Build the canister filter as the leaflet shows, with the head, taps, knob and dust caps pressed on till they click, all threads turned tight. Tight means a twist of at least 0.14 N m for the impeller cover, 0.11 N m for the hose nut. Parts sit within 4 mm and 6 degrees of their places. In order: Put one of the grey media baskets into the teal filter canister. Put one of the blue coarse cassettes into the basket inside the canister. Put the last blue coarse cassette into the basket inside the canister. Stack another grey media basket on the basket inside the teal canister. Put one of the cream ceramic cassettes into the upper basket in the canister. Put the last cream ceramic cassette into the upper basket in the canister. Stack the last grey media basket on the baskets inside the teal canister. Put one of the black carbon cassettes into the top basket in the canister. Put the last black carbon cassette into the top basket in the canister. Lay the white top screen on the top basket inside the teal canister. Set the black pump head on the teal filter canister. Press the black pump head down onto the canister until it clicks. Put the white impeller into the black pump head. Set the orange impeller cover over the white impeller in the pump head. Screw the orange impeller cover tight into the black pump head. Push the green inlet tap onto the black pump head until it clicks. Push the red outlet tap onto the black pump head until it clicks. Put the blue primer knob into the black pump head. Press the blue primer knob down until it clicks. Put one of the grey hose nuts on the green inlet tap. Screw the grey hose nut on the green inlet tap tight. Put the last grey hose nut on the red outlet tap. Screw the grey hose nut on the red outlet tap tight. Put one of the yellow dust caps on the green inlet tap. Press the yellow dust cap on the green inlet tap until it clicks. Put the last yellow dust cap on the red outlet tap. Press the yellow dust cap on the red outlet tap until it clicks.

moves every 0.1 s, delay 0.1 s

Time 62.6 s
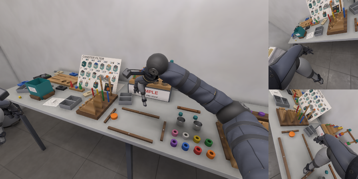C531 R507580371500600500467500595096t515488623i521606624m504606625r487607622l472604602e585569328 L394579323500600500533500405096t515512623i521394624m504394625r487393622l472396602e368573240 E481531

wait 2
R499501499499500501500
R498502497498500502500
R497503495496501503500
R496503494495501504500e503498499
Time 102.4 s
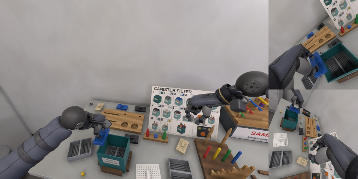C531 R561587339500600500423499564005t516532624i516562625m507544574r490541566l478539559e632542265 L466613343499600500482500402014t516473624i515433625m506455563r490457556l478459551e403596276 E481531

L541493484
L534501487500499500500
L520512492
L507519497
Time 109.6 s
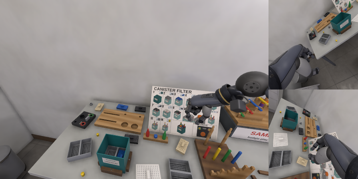C531 R561587339500600500423499564005t516532624i516562625m507544574r490541566l478539559e632542265 L386587279500600500478500402022t515479624i515427625m506457574r490459566l479461559e376538176 E481531

B502500503
B506500513
B512500528
R498501502 L498501501 B519501543
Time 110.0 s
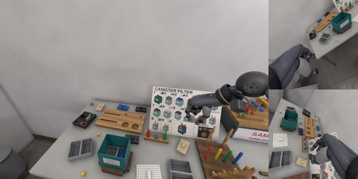C531 R561587339499600501423499564005t516532624i516562625m507544574r490541566l478539559e631542268 L386587279500600500478500402022t515479624i515427625m506457574r490459566l479461559e376538176 E481531

B525501554
R497500503 B529502562
B531502568
R499500500500499500500 L499500499 B533502572
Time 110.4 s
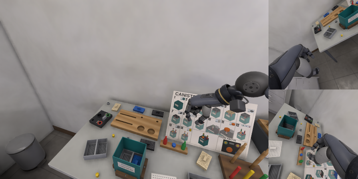C531 R560587339499600500423499564005t516532624i516562625m507544574r490541566l478539559e630542270 L386587279500600500478500402022t515479624i515427625m506457574r490459566l479461559e377538174 E481531

B533502571
B531502568
B528502562
B524501552
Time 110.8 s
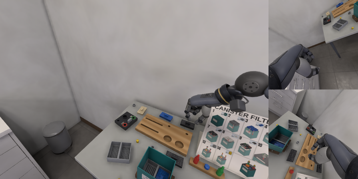C531 R560587339499600500423499563005t516532624i516562625m507544574r490541566l478539559e631543269 L386587278500600500478500402022t515479624i515427625m506457574r490459566l479461559e377538174 E481531

B519501540
L502499499 B513501528
R502499497 B506500514
R503499497500501500500 L502499499
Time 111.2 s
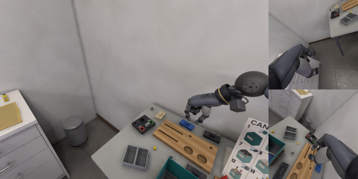C531 R561587339500600500423500563005t516532624i516562625m507544574r490541566l478539559e633542265 L386588278500600500478500402022t515479624i515427625m506457574r490459566l479461559e377538175 E481531

hold
R501500499
hold
L499501502
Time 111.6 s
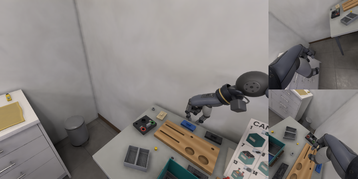C531 R561587339500600500423499564005t516532624i516562625m507544574r490541566l478539559e632542265 L386587279500600500478500402022t515479624i515427625m506457574r490459566l479461559e376538177 E481531

hold
hold
hold
E496503
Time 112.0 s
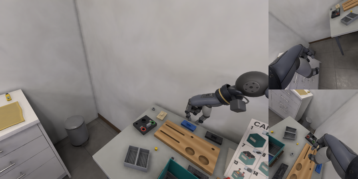C531 R561587339500600500423500564005t516532624i516562625m507544574r490541566l478539559e632542265 L386587279500600500478500402022t515479624i515427625m506457574r490459566l479461559e376538176 E481531

E477516
E450536
E427551
E423554
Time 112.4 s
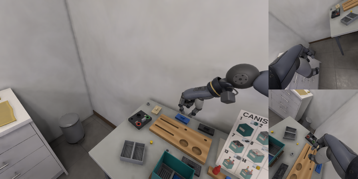C536 R547585346500600500416500554005t516532624i516562625m507544574r490541566l478539559e627540281 L381586265500600500490500400022t515479624i515427625m506457574r490459566l479461559e384536162 E474536

E442541
hold
hold
hold
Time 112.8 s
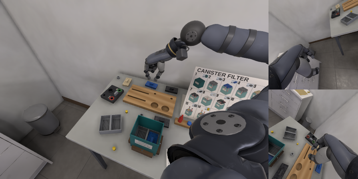C546 R518582355499600500405500533005t516532624i516562625m507544574r490541566l478539559e611537311 L376582237500600500514500401022t515479624i515427625m506457574r490459566l479461559e403533138 E461545

hold
hold
hold
R502508510t500498500i500502500
R503516521500501500500t499490500i499510500
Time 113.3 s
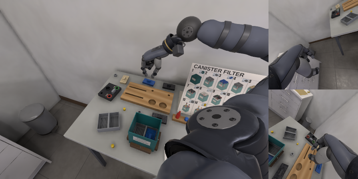C546 R518583357500600500405500532006t515532624i516562625m507544574r490541566l478539559e610538313 L376582237500600500515500401022t515479624i515427625m506457574r490459566l479461559e404533138 E460546

R504523531500502500500t499485500i499514500
R506529537500502500500t500488500
R508532540500502500500
R508532541500503499500
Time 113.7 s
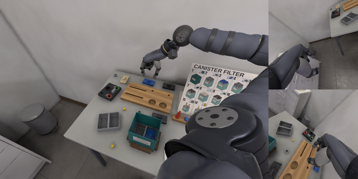C546 R520595372499600499406500535026t515518625i515575625m507544574r490541566l478539559e607543319 L376582237500600500515500401022t515479624i515427625m506457574r490459566l479461559e404533137 E460546

R507532541501503499500t500499500
R507531541501503500500
R507532541
R507532541501502500500
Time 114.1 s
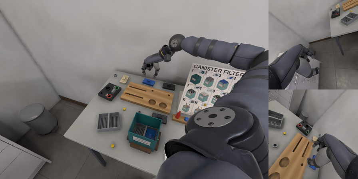C546 R523609391500600499408500538027t515517625i515576625m507544574r490541566l478539559e601553328 L376582237500600500515500401022t515479624i515427625m506457574r490459566l479461559e404533137 E460546

R507532542501503500500
R508532542501503500500
R507532541501503500500
R507531540
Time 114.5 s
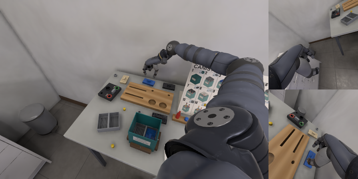C546 R527624409500600499409500542027t515517625i515576625m507544574r490541566l478539559e592565336 L376582237500600500515500401022t515479624i515427625m506457574r490459566l479461559e404533137 E460546

R506531534501502499500
R504531526
R502529515501501500500
R501524505
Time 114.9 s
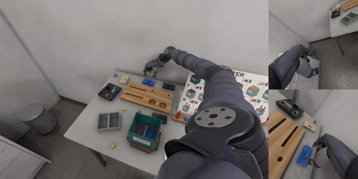C546 R529638420500600500410500544027t515517625i515576625m507544574r490541566l478539559e581576341 L376582236500600500515500401022t515479624i515427625m506457574r490459566l479461559e404533137 E460546

R500513500
hold
R500499500
hold
R500501500
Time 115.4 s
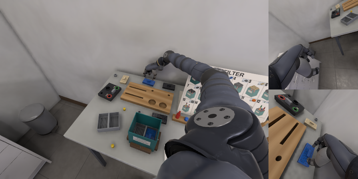C546 R529641420500600500410500544027t515517625i515576625m507544574r490541566l478539559e580577341 L376582237500600500515500401022t515479624i515427625m506457574r490459566l479461559e404533137 E460546

R500508500
R500514501
R499515501
R500511501
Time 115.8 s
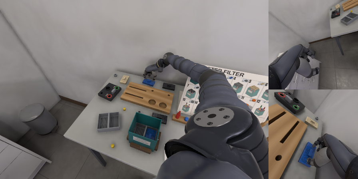C546 R528646421500600500410500544027t515517625i515576625m507544574r490541566l478539559e578580341 L376582237500600500515500401022t515479624i515427625m506457574r490459566l479461559e404533137 E460546

R500506500
hold
hold
hold
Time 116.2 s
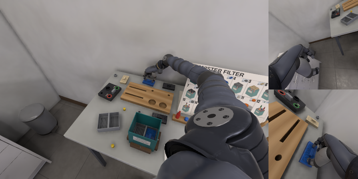C546 R528647421500600500410500544028t515517624i515576625m507544574r490541566l478539559e578580341 L376582237500600500515500401022t515479624i515427625m506457574r490459566l479461559e404533138 E460546

Rt500505500i500496500
Ri500495500
Rt500506500
Rt500505500i500495500
Rt500505500i500495500
Rt500505500i500495500
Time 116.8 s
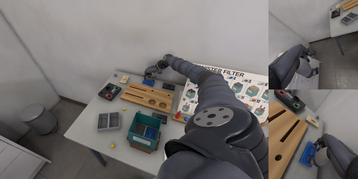C546 R528647421500600500410500544020t515522625i515571625m507544574r490541566l478539559e578580341 L376582237500600500515500401022t515479624i515427625m506457574r490459566l479461559e404533138 E460546

Rt500505500i500494500
Rt501506500i501494500
Rt501502500i501498500
Rt501506498i501494498r500500499
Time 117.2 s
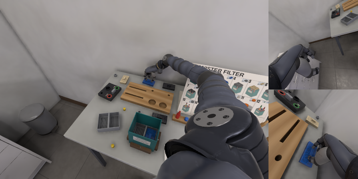C546 R528647421500600501410500544015t515525625i515567626m507544574r490541566l478539559e578580341 L376582237500600500515500401022t515479624i515427625m506457574r490459566l479461559e404533138 E460546

Rt501510497i502490497m500500497r500500497l501501498
Rt501513497i502488497
R500500500m500500497r500500497l501501497
R500489499m500500497r500500497
R497477497m500500497l500500498
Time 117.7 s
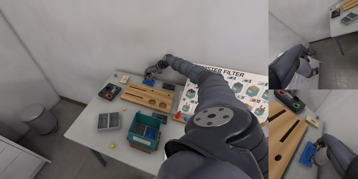C546 R528646420500600500410500544014t515527624i516567626m507544570r490541562l479540556e578579341 L376582236500600500515500401022t515479624i515427625m506457574r490459566l479461559e404533137 E460546

R488472487500501500500i501488497m500500497r500500497l500500498e517481497
R479474475
R472479467500501500500m500500497r500501497l500501498
R468484464500502500500
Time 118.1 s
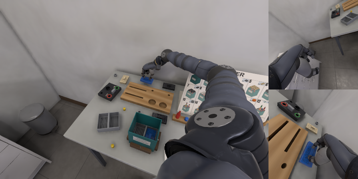C546 R520634412500600501411500545014t515527625i515567626m507544567r490541559l479540554e586571339 L376582237500600500515500401022t515479624i515427625m506457574r490459566l479461559e404533138 E460546

R467487463m500500497r500501497l500501498
R467487463499501501500
R466487463499502501500m500501498r499501498l500501498
R467487462
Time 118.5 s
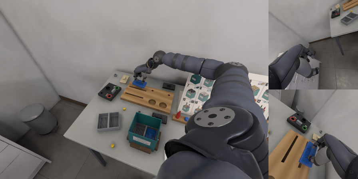C546 R506629395500600501412500547014t515527625i515567626m507544564r490542556l478541552e590568337 L376582237500600500515500401022t515479624i515427625m506457574r490459566l479461559e404533137 E460546

R467486462500502500500
R466486463
R466487463499501500500
R467487463499502500500e486506508
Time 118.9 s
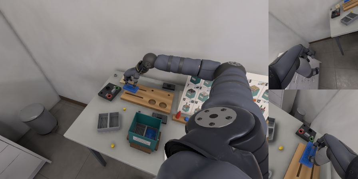C546 R491623379500600501413500549014t515527625i515567626m507545563r490542556l478542551e587570339 L376582237500600500515500401022t515479624i515427625m506457574r490459566l479461559e404533138 E460546

R467487463e484507509
R467487463499501500500
R467487463499502500500
R466487463
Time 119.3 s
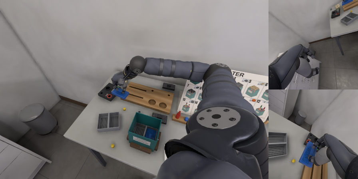C546 R476617362500600500414500551014t515527625i515567626m507545563r490542556l478542551e578574343 L376582237500600500515500401022t515479624i515427625m506457574r490459566l479461559e404533138 E460546

R466487463500501500500
R467487463500502500500
R467487463
R467487462500501500500
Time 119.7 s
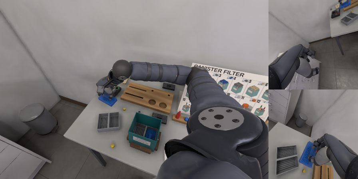C546 R462612346500600500416500554014t515527625i515567626m507545563r490542556l478542551e560581348 L376582237500600500515500401022t515479624i515427625m506457574r490459566l479461559e404533137 E460546

R467486462500501500500e449506507
R467487463500502500500e448503505
R470488466
R473489470500501500500
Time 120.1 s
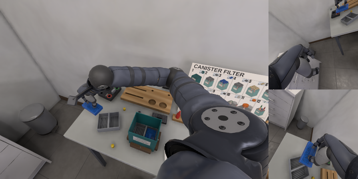C546 R448606330500600500417500556014t515527625i515567626m507545563r490542556l478542551e538583349 L376582237500600500515500401022t515479624i515427625m506457574r490459566l479461559e404533137 E460546

R478491476
R484493482500501500500
R492496490
hold
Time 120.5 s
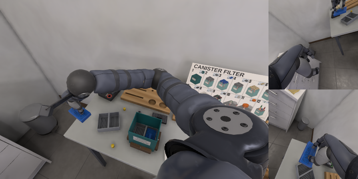C546 R440603322500600500418500557014t515527625i515567626m507545563r490542556l478542551e525583348 L376582237500600500515500401022t515479624i515427625m506457574r490459566l479461559e404533138 E460546

hold
hold
hold
hold
B500500505
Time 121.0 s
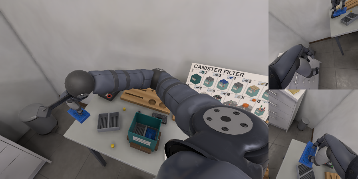C546 R440603322500600500418500557014t515527625i515567626m507545563r490542556l478542551e525583348 L376582237500600500515500401022t515479624i515427625m506457574r490459566l479461559e404533137 E460546

B500500515
B500500528
R499500499 L500500498 B500500539
B500500548
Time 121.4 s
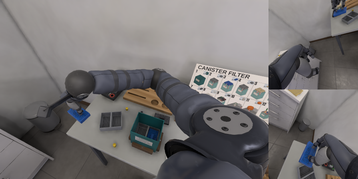C546 R440603322500600500418500557014t515527625i515567626m507545563r490542556l478542551e523583348 L376582236500600500515500401022t515479624i515427625m506457574r490459566l479461559e405533135 E460546

B500500556
R500500499 L500500499 B500500563
B500500569
R500499499 B500500573
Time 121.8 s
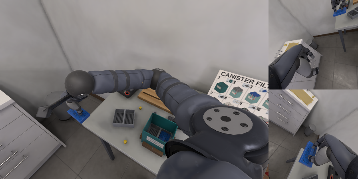C546 R440603321500600500418500557014t515527625i515567626m507545563r490542556l478542551e522583348 L376582236500600500515500401022t515479624i515427625m506457574r490459566l479461559e407533134 E460546

B500500577
B500500578
B500500578
B500500576
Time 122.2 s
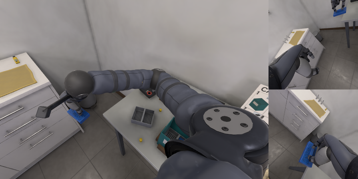C546 R440603321500600500418500557014t515527625i515567626m507545563r490542556l478542551e521583348 L376582236500600500515500401022t515479624i515427625m506457574r490459566l479461559e407533134 E460546

B500500573
B500500568
B500500562
B500500554
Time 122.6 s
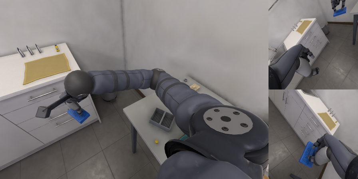C546 R440603321500600500418500557014t515527625i515567626m507545563r490542556l478542551e522583348 L376582236500600500515500401022t515479624i515427625m506457574r490459566l479461559e406533135 E460546

B500500545
R501500501 B500500534
B500500524
L501500502 B501500513
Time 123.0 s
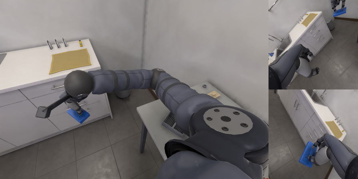C546 R440603322500600500418500557014t515527625i515567626m507545563r490542556l478542551e524583348 L376582236500600501515500401022t515479624i515427625m506457574r490459566l479461559e405533137 E460546

R502500501 B503500504
L500500502 B509500500
B520500499
R498501502 B532500500
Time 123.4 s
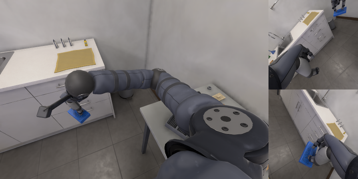C546 R440602322500600501418500557014t515527625i515567626m507545563r490542556l478542551e524583350 L376582237500600501515501401022t515479624i515427625m506457574r490459566l479461559e402533140 E460546

B542500500
B550500501
B557500501
B562500501
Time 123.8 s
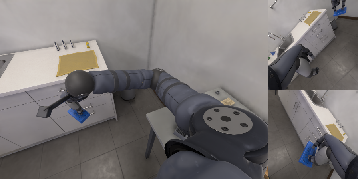C546 R440603322500600500418500557014t515527625i515567626m507545563r490542556l478542551e523583351 L376582237500600500515500401022t515479624i515427625m506457574r490459566l479461559e402533140 E460546

B565500500
B565500500
B564500500
B561500500
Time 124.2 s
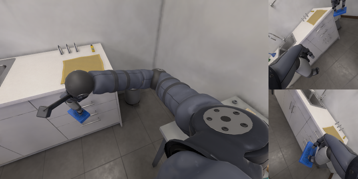C546 R441603322500600500418500557014t515527625i515567626m507545563r490542556l478542551e523583350 L376582237500600500515500401022t515479624i515427625m506457574r490459566l479461559e402533140 E460546

B555500500
B548500500
B539500500
B529500500
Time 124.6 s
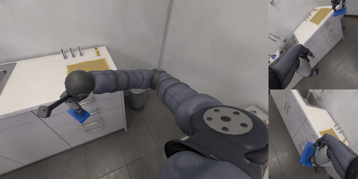C546 R441603321500600500418500557014t515527625i515567626m507545563r490542556l478542551e525583349 L376582236500600500515500401022t515479624i515427625m506457574r490459566l479461559e403533138 E460546

B518500500
B508500500
B501500498
B499500493
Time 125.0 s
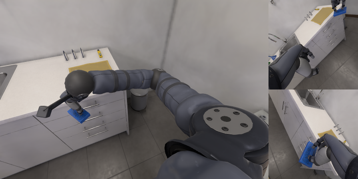C546 R441603322500600500418500557014t515527625i515567626m507545563r490542556l478542551e526583347 L376582236500600500515500401022t515479624i515427625m506457574r490459566l479461559e404533137 E460546

B500500486
B500500480
B500500476
R501500501 B500500471
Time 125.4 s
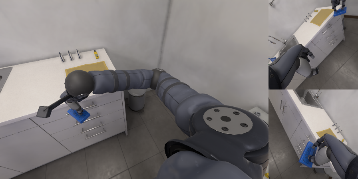C546 R440603322500600500418500557014t515527625i515567626m507545563r490542556l478542551e527583348 L376582237500600500515500401022t515479624i515427625m506457574r490459566l479461559e403533138 E460546

B500500466
L501499500 B500500462
B500500457
R500501501 B500500453
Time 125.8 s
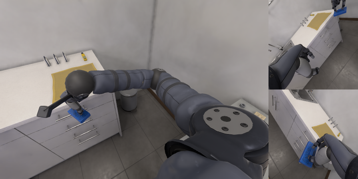C546 R441603322500600500418500557014t515527625i515567626m507545563r490542556l478542551e528583348 L376582237500600500515500401022t515479624i515427625m506457574r490459566l479461559e402533140 E460546

B500500448
R501500501 B500500444
B500500440
L501500501 B500500437
